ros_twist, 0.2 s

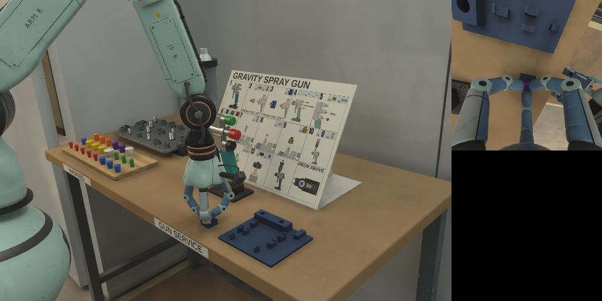R 328 -175 798, 0 0 -100, -96 29 0, 10, tips 0 -14 132, 11 6 132, -11 6 132. Base. Camera -192 -827 1268, 63 70 -35, 72 -69 -7

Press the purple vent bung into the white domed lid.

twist: {linear: {x: 0.000, y: 0.000, z: 0.043}, angular: {x: 0.00, y: 0.00, z: 0.00}}
gripper: {position: 0.000}
thumb: {thumb_x: 0.000, thumb_y: 0.000, thumb_z: 0.000}
index: {index_x: 0.000, index_y: 0.000, index_z: 0.000}
middle: {middle_x: 0.000, middle_y: 0.000, middle_z: 0.000}
cmd_vel: {linear: {x: 0.000, y: 0.000}, angular: {z: 0.00}}
